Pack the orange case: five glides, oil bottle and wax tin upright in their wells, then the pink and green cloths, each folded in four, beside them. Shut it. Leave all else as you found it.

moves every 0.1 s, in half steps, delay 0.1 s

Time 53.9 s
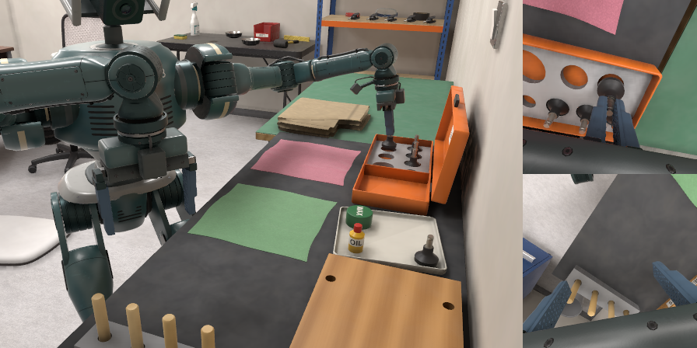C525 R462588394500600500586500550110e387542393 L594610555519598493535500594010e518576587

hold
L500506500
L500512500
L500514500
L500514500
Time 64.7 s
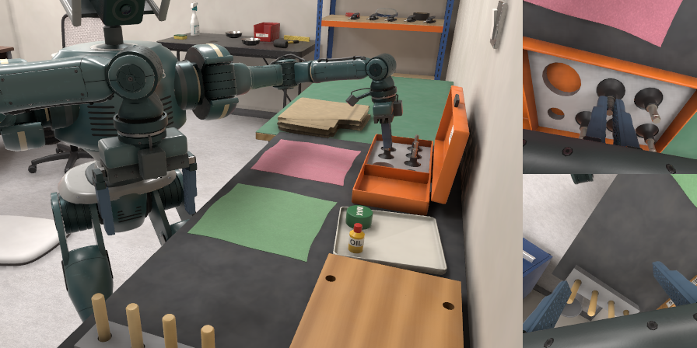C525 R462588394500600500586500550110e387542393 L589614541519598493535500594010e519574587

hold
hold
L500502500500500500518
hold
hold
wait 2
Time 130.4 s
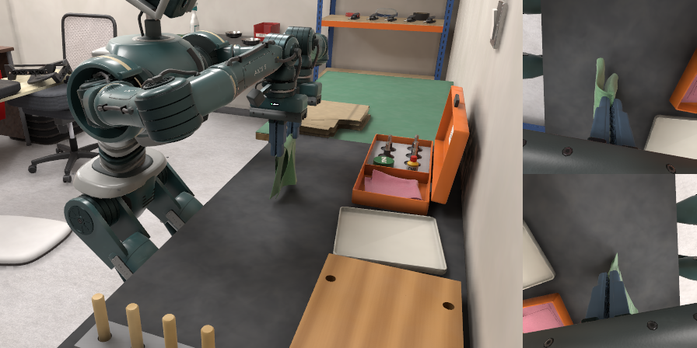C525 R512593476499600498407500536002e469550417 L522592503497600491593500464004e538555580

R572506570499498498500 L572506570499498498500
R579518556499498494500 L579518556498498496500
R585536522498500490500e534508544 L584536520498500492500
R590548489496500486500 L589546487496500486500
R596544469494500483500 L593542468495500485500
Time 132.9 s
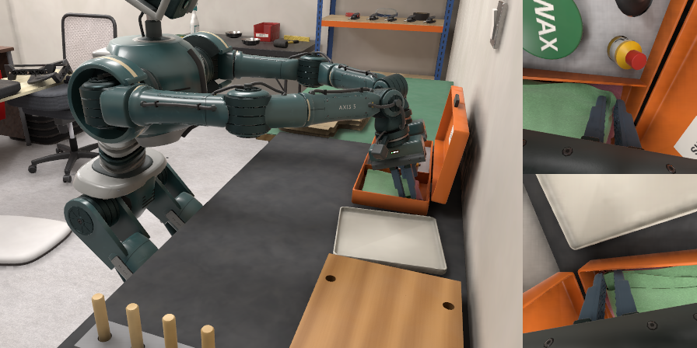C525 R584618472531594486412534533017e496563453 L594618499529593479588466468017e538569575

hold
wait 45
R498496501 L500496500
R495480503 L495480503
R487462506 L487462506
R476456515 L475456512
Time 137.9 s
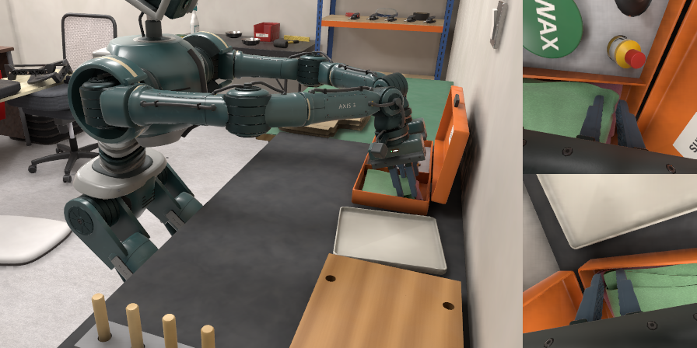C525 R583617473531594486412534533018e496562453 L593616499529593479588466468019e538568575

R471468522 L468466513
R491500519 L488500508e500496515
R519536509 L514536498e500506491
R536560497 L533560491e498524472
R539558489 L536556488e498524463
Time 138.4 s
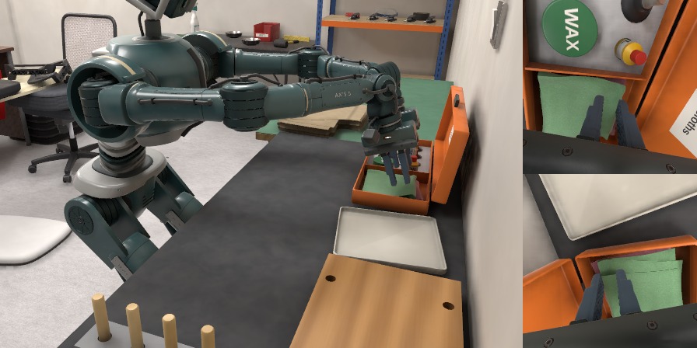C525 R581613476531594486412534533018e495560452 L590613501529593479588466468019e539566579

R523528492 L515516493e499510483
R501500497 L492470502500500500522e500490509
R490474498 L476432509e503468525
R484472499 L470422512497496499500e504462527
R479462499 L481434511491484500500
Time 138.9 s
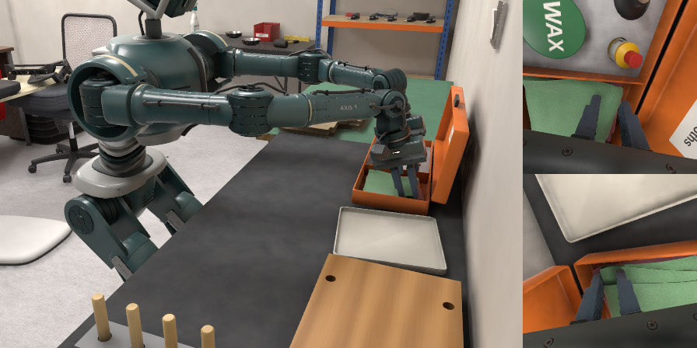C525 R585619475531594486412534533018e497564457 L592613501528594479588466468030e539566577

R475456498500500500540 L495452509482474499500
R469456495501500502540 L504464509480470500500
R463462495502500504536 L507466510480470500500
R456470492503500505500 L509466509479470499500
R449480491502500510500 L511466510479468499500
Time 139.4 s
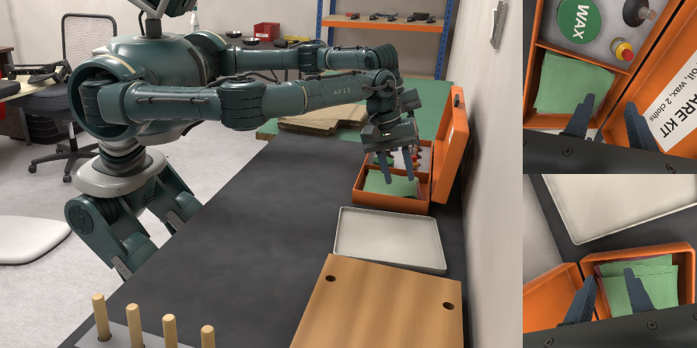C525 R577608474531594486412534533042e493557447 L590599503534590473593463493041e539562585

R447486490503500512500 L511466510480468500500
R447488490504500509500 L511466510480470500500
R446490488504500509500 L511464510479470499500
R444490489503500512500e478488466 L514462511479468499540
R444490489503500512500e476486467 L514466511478468501540e498488514
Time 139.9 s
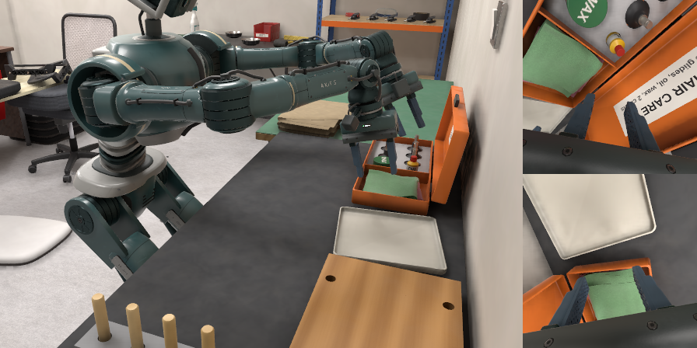C525 R563604471523597489409525534060e487555436 L593590506543584467589464527041e538561590

R447490490502500510500 L515468508480470500540
R446488488504500509500 L515466508479470499534
R446488488505500511500 L516468510479468499500
R446490488503500512500 L516466510479468499500
R445490490503500512500 L517466508480470500500
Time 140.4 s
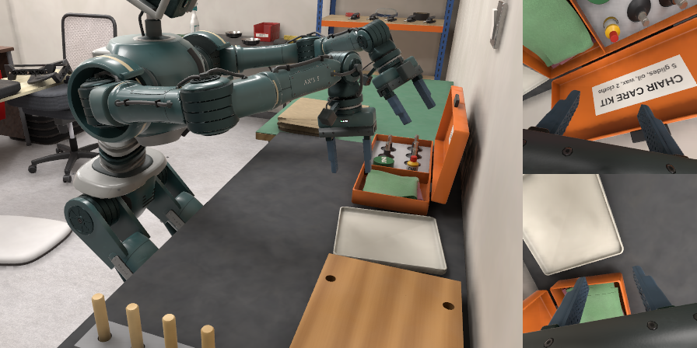C525 R548601468514599493408516535060e480553427 L597580509554577466577472558083e538559593

R445488490502500510500 L518466509480470500500
R446488488504500509500 L518466509479470499500
R448490489505500511500 L518466509479468499500
R450490488502500510500e475492479 L518466509480468500500
R456492492502498508500e475490481 L518466509480470500500
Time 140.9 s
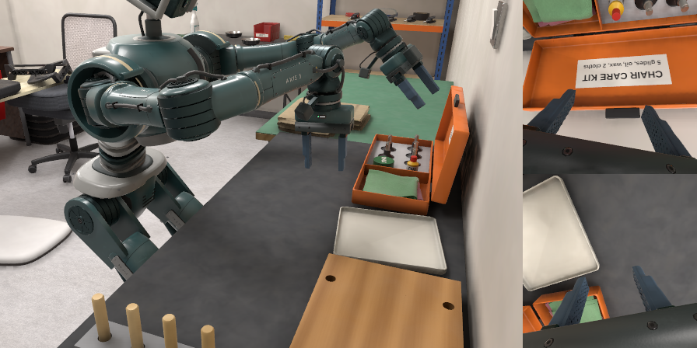C525 R534598465505600496407506535060e473553420 L602571511563571469556486581090e538557593

R464494493503500507500 L518468511481472498500
R473494495503500505500 L515474508484476499500
R483496497502500504500 L510482507489484501500
R493498499 L504490503496492500500
hold
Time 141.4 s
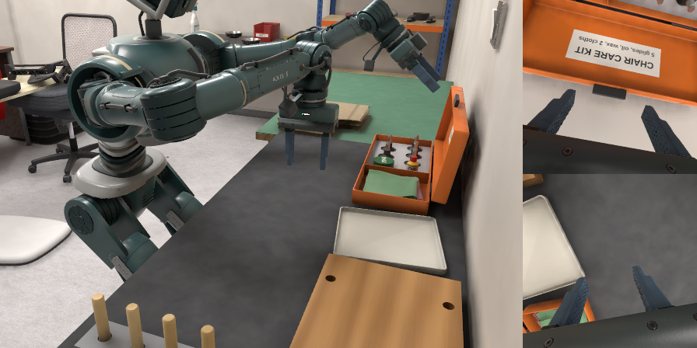C525 R525596464500600498406500535060e468551416 L606563514570566474535500594090e538555591

hold
hold
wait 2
L500502500
hold
hold
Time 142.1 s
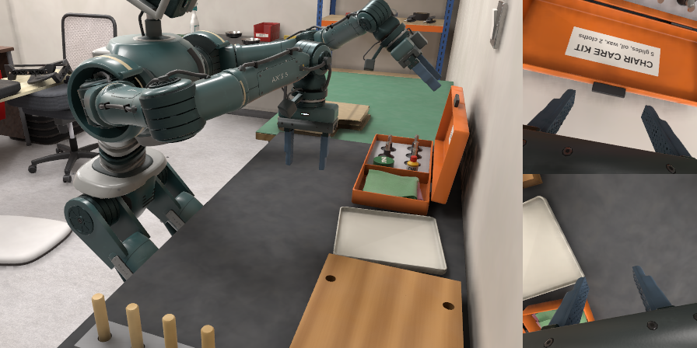C525 R525596464499600498406500535060e468551416 L606563513570566474535499594090e538555591

hold
L514508496
L529516491
R500500500 L542526485
L547528483500500500483e500504471
L542526485
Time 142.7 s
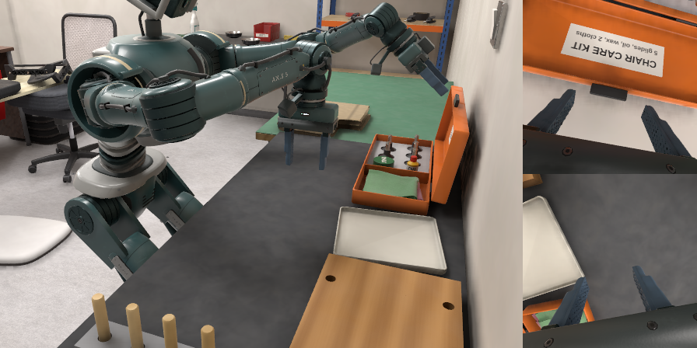C525 R525596464499600498406500535060e468551416 L611567512570566474535500594090e538556587

L533522489
L524520491
L519518493
L512512497
hold
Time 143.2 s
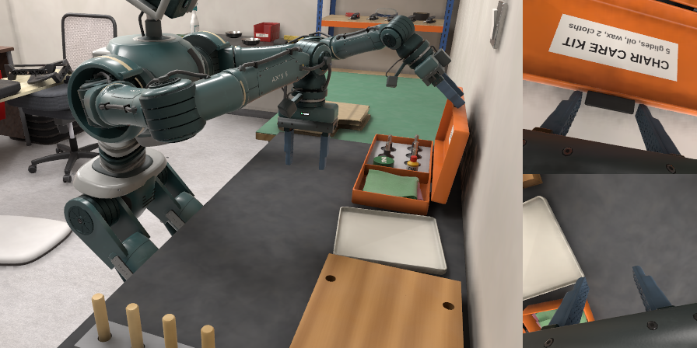C525 R525596464499600498406500535060e468551416 L620573509570566474535499594073e538557580

hold
L498504501498500501478
hold
hold
hold
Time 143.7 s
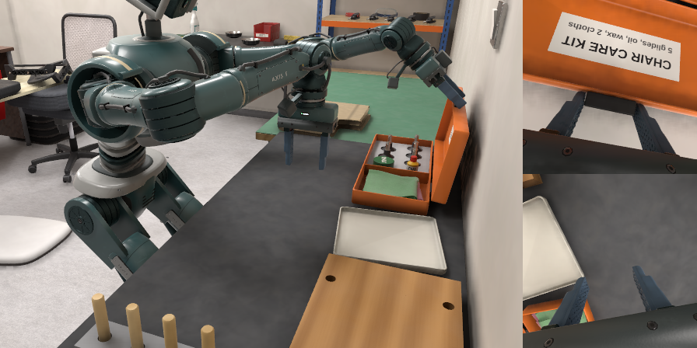C525 R525596464500600498406500535060e468551416 L620573508571565474535500594061e538558580

L501504502
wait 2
L487502506501498502500
L468502513502498504500
L444502522503498507500
L427508527503498512500
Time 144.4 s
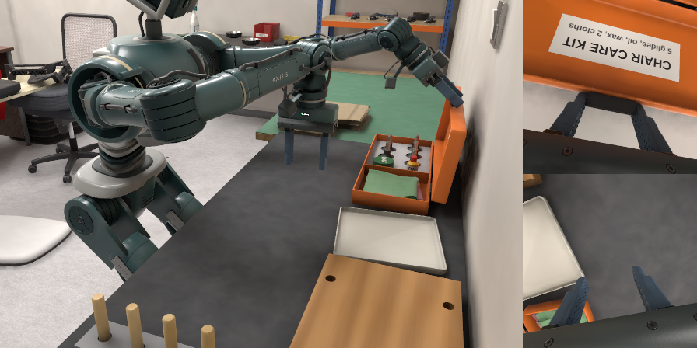C525 R525596464499600498406500535060e468551416 L616572510572565474535499594060e539558586

L414518533504500514500
L407530537505500515500e493506561
L407546537505500515500e489508562
L410558535505500515500
L419570533505498515500
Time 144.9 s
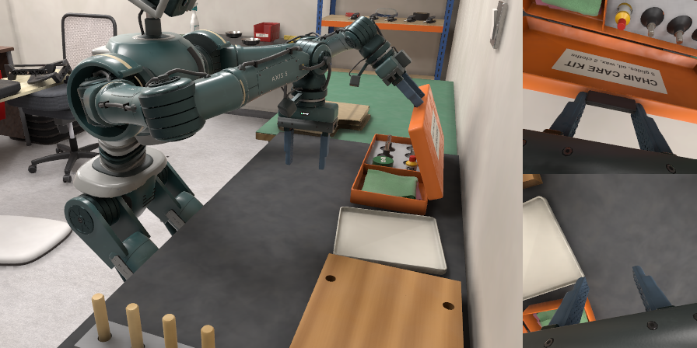C525 R525596464500600498406500535060e468551416 L596576517568569475535499594060e537560599

L428578529505498515500
L439586526504498514500
L447594523505498515500
L458602519507500519500
L474600514507498519500e494528511
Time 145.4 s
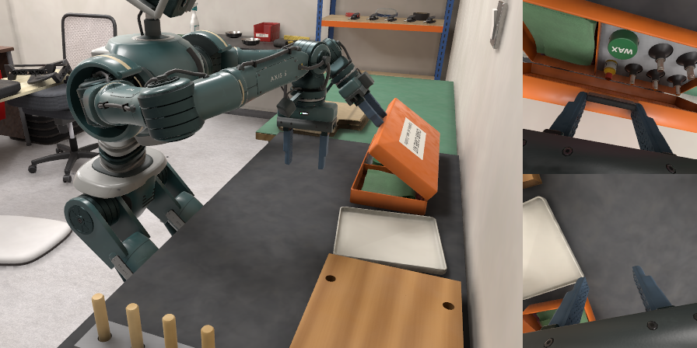C525 R524596464500600498406500535060e468551416 L577592524565572476535500594060e534568610

L485596511507498519500
L494578507505500515500
L498562505503500512500
L501546502
L501538502
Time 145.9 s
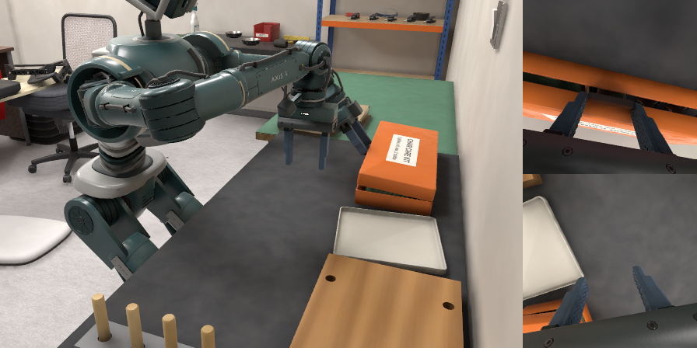C525 R525596464500600498406500535060e468551416 L572611526559578478535500594060e533574612

L501540502503500507500
L502538504
hold
hold
hold
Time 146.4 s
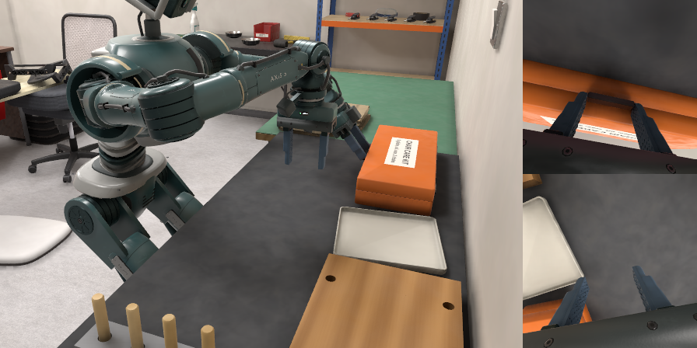C525 R524596464500600498406500535060e468551416 L571614526560577478535500594060e532576613

L503518501
L503508501504500509518
L503506501
hold
hold
L501496502
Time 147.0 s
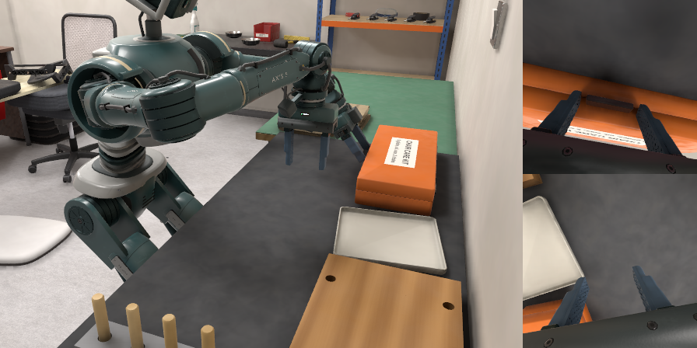C525 R525596464499600498406500535060e468551416 L571615526557579479535499594078e533576612

L493484503
L481468507
L467446511e498470514
L462428513
L465416514
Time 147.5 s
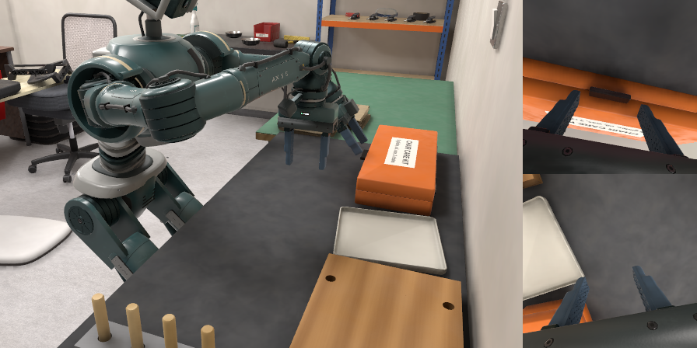C525 R525596464499600498406500535060e468551416 L568608528557580479535500594078e532572614

L470418512
L479434507
L486456504
L492480502
hold
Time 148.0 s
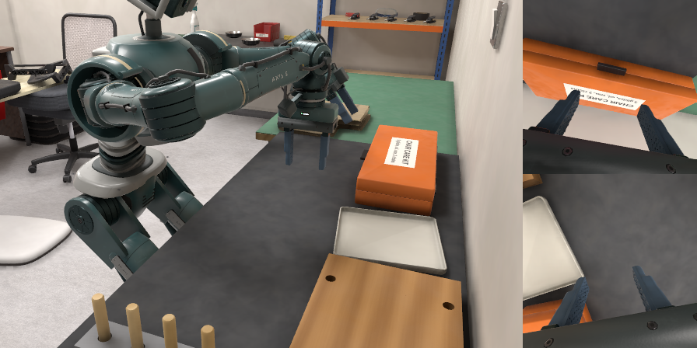C525 R525596464499600498406500535060e468551416 L561589531557580479535500594078e532564614

L500500500
hold
hold
hold
hold
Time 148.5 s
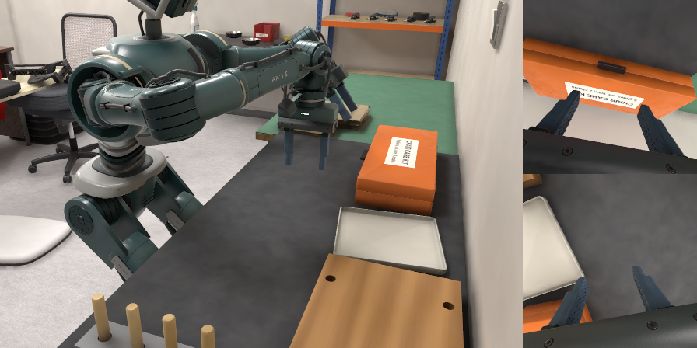C525 R525596464499600498406500535060e468551416 L560588531557580479535500594078e532564614

hold
hold
hold
hold
hold
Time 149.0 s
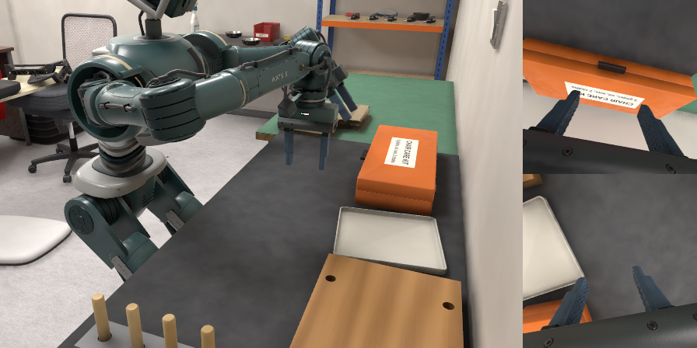C525 R525596464499600498406500535060e468551416 L560588531557580479535500594078e532564614

done
